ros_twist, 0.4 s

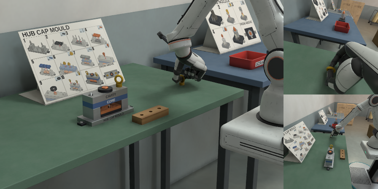R 623 -200 16, 42 -10 -90, -17 -99 3, 0, tips 24 54 155, 26 77 157, 9 62 94, -14 59 84, -30 57 76. Base. Camera -550 1365 608, 63 -71 -32, -75 -67 -1

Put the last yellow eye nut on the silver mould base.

twist: {linear: {x: 0.000, y: 0.000, z: 0.000}, angular: {x: 0.00, y: 0.00, z: 0.00}}
gripper: {position: 0.005}
thumb: {thumb_x: 0.000, thumb_y: -0.024, thumb_z: 0.000}
index: {index_x: -0.003, index_y: 0.029, index_z: 0.000}
middle: {middle_x: 0.000, middle_y: -0.001, middle_z: 0.006}
ring: {ring_x: 0.000, ring_y: -0.006, ring_z: 0.010}
little: {little_x: -0.002, little_y: -0.002, little_z: 0.005}
cmd_vel: {linear: {x: 0.000, y: 0.000}, angular: {z: 0.000}}
